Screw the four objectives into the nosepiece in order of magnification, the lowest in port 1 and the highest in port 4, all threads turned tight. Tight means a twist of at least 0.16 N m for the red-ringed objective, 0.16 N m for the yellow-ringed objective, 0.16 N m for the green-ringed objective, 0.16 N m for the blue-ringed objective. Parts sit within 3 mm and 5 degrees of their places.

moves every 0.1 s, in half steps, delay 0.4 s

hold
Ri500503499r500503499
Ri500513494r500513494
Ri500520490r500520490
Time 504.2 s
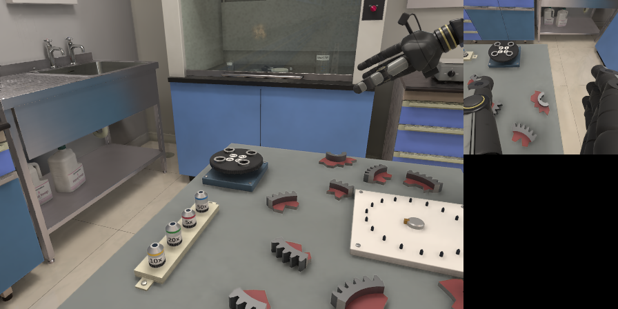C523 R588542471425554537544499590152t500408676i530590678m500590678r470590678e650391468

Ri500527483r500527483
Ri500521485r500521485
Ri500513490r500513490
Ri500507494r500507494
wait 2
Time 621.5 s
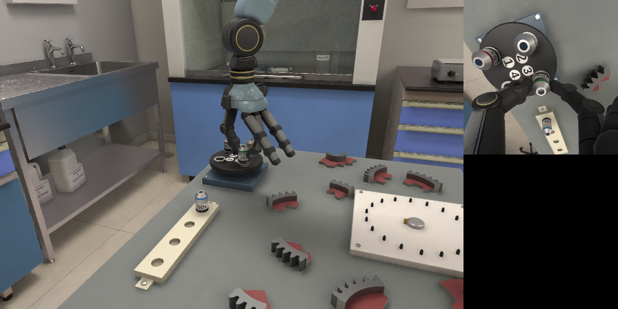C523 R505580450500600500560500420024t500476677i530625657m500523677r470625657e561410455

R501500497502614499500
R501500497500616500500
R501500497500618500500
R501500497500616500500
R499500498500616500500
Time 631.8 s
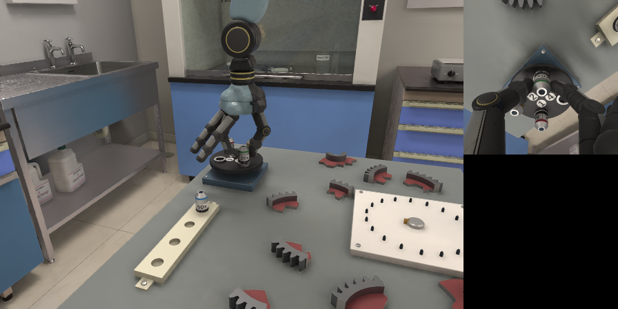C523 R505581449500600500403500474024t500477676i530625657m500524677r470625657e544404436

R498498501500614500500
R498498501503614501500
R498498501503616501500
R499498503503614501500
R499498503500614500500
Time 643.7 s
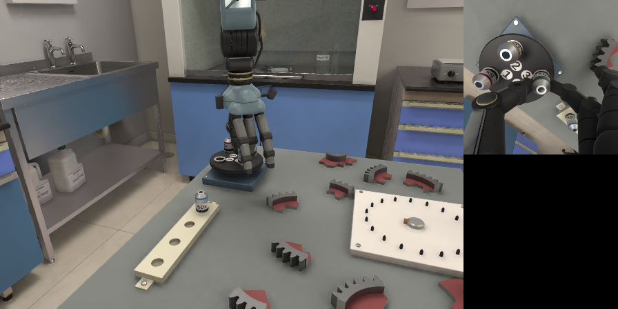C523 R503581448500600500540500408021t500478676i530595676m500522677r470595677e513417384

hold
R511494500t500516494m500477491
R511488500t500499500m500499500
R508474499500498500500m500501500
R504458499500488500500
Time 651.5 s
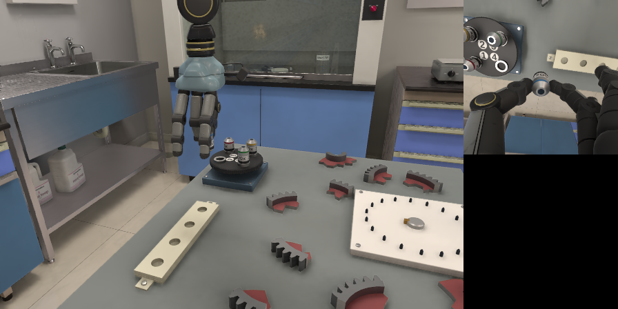C523 R483561432501600500488500401021t500477675i530595676m500521677r470595676e548397436

R510502548500414500500
R510502548501414502500
R509502546501416502500
R510504543500420500500e547538550
R508508538500430500500e541538544
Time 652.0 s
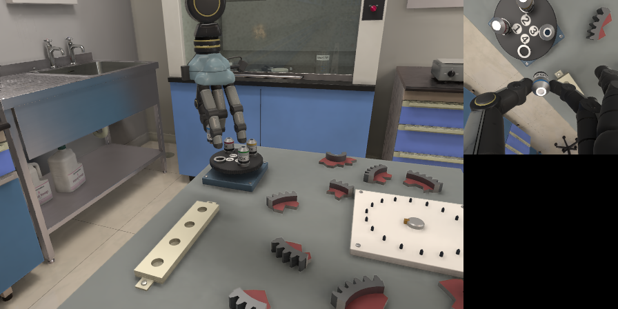C523 R486561444500600500560500420021t500477675i530595676m500521677r470595676e560403451

R507510529500442500500e529530532
R504512516500458500500
R500514506500474500500
R501510502500488500500
hold
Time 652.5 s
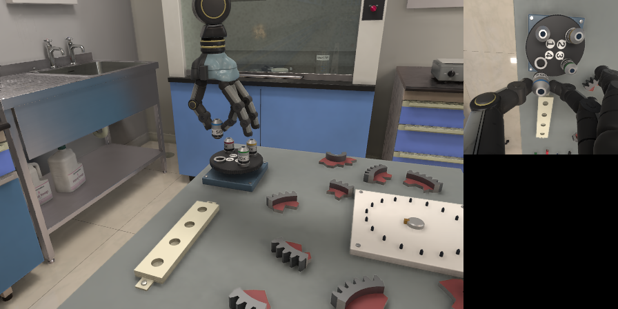C523 R488563455500600500597500474021t500477675i530595676m500521677r470595676e570412463

hold
hold
hold
hold
Ri500514492r500514493
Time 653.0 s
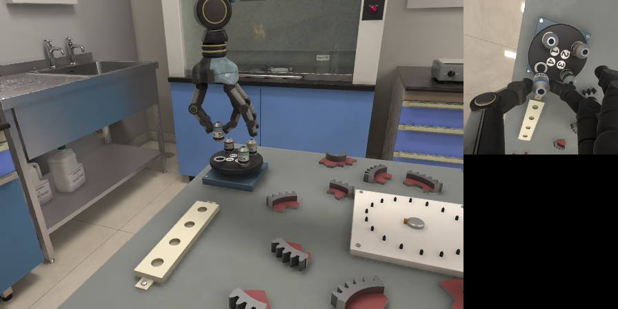C523 R489565456500600500599500486021t500477675i530595676m500521677r470595676e571415464

Ri500518490r500518490
Ri500517490r500517489
Ri500516489r500517488
Ri500513490r500513490
Ri500510492r500510492
Ri500506495
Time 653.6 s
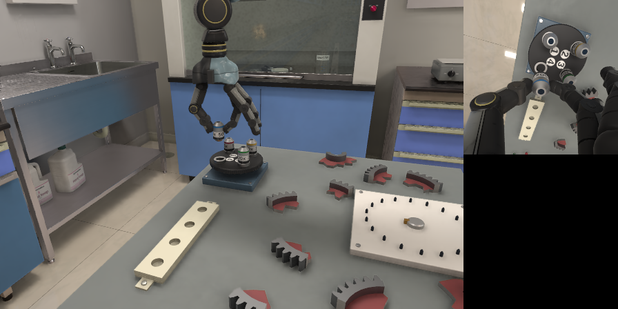C523 R488565456500600500599500486021t500477675i530609669m500521677r470609669e571415464

Rr500503497
hold
hold
R500510500500498500500
R500524500
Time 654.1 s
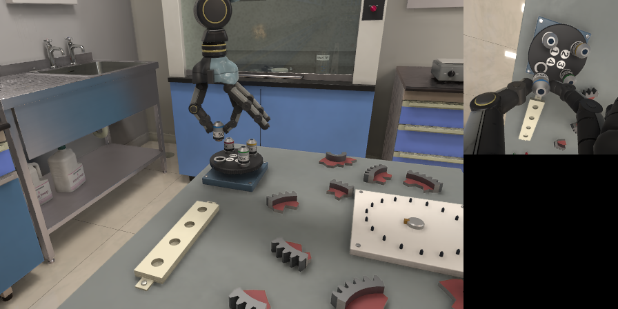C523 R488565456500600500599500486021t500477675i530625656m500521677r470625656e571415464

R501540497
R501548497
R501548497
R500538500
R499526498
R502516499
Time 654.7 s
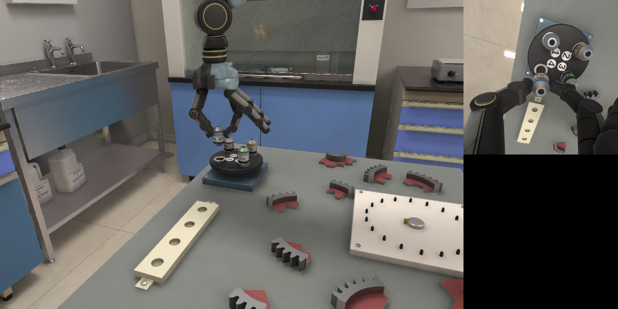C523 R488570456500600500599500487021t500477675i530626656m500521677r470626655e569420464

R502510499
R500510500
hold
hold
R500506500500522500500
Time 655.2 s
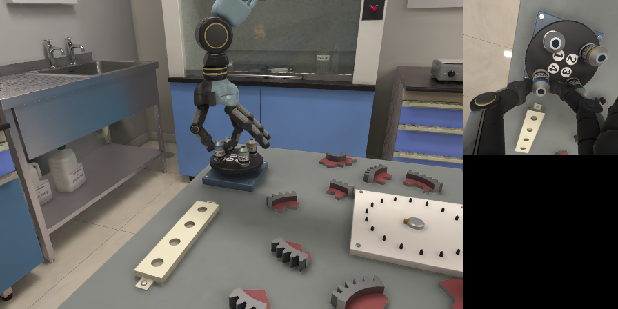C523 R489579456500600500599500487021t500477675i530626656m500521677r470626655e566424465

R500504500500548500500
R500504500500572500500e464472467
R500504500500588500500
R500504500502598499500
R501504502502602499500
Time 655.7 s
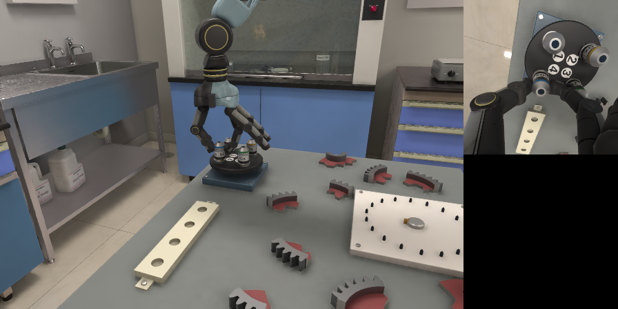C523 R488579456500600500597500477021t500477675i530626656m500522677r470626655e565423463

R501502502500604500500
R501502502500606500500
R501502502502608499500
R501502502502610499500
R501502502502612499500
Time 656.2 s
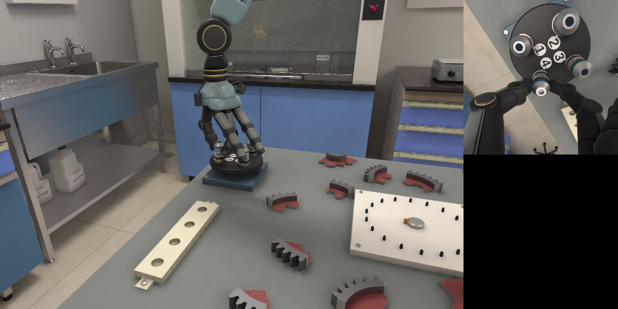C523 R488579456500600500551500414021t500477675i530626656m500522677r470626655e555416454

R501502502502614499500
R501502502502614499500
R501502502502612499500
R501502502502612499500
R501502502502612499500
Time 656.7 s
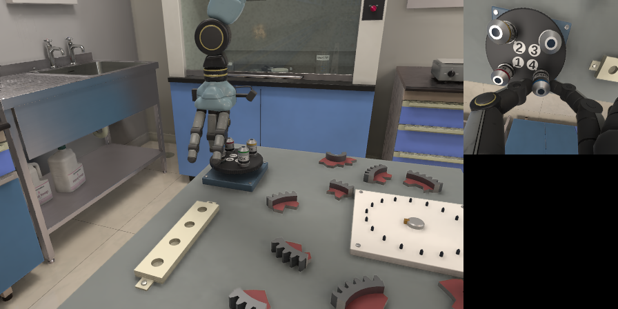C523 R488579456500600500457500410021t500477675i530626656m500522677r470626655e546411443

R501502502502614499500
R501502502502614499500
R501502502502612499500
R501502502502612499500
R501502502502612499500
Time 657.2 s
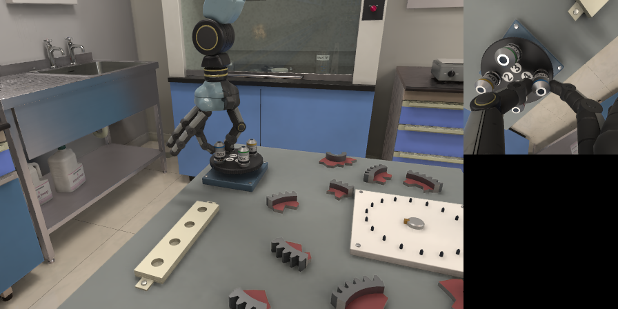C523 R488579455500600500401500487021t500477675i530626656m500522677r470626655e538409432

R500502500502614499500
R500500500502614499500
R500500500500612500500
R500502500501612502500
R501500502503612501500
